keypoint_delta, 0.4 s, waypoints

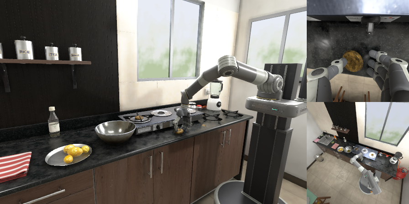R 225 484 1238, -13 99 -7, 83 14 54, 60, tips 0 -44 175, 30 40 178, 0 39 178, -30 40 178. Base. Camera 1346, 0 21 98, 100 -1 0

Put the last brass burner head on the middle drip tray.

R488508493510504504501499498t500505501i500498500m500499500r500498500
